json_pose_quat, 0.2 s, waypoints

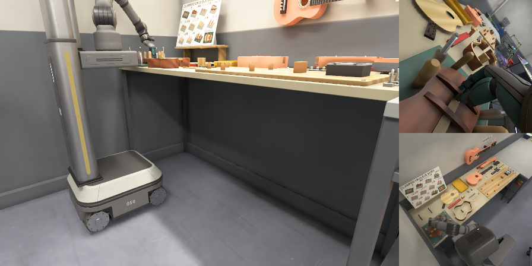R 377 134 845, -1 1 -100, 0 -100 -1, 4, tips 13 30 105, 18 46 106, 4 47 106. Base. Camera -372 -1310 877, 58 75 -32, 79 -62 -1
{"arm": {"position": [0.377, 0.134, 0.845], "rotation": [0.003, -1.000, 0.000, 0.003], "gripper": 0.004, "thumb": [0.013, 0.030, 0.105], "index": [0.018, 0.046, 0.106], "middle": [0.004, 0.047, 0.106]}, "base": [0.000, 0.000, 0.000]}

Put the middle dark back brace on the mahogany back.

{"arm": {"rotation": [0.002, -1.000, -0.001, 0.004], "gripper": 0.000, "thumb": [0.013, 0.033, 0.104], "index": [0.018, 0.045, 0.105], "middle": [0.004, 0.045, 0.105]}}
